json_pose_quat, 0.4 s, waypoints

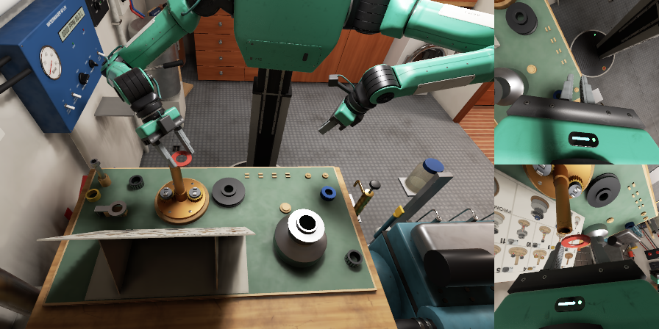R 501 -261 1133, 35 54 -77, -84 54 0, 53. L 339 145 1143, -20 -38 -90, -89 46 1, 14. Base. Camera 980 -78 1685, -65 0 -76, -7 100 6
{"right": {"position": [0.501, -0.261, 1.133], "rotation": [0.300, -0.451, 0.825, 0.162], "gripper": 0.053}, "left": {"position": [0.339, 0.145, 1.143], "rotation": [0.190, 0.508, -0.833, 0.110], "gripper": 0.014}, "base": [0.000, 0.000, 0.000]}

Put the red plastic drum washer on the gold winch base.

{"right": {"position": [0.504, -0.282, 1.130], "rotation": [0.299, -0.451, 0.825, 0.161], "gripper": 0.047}, "left": {"position": [0.339, 0.144, 1.143]}}
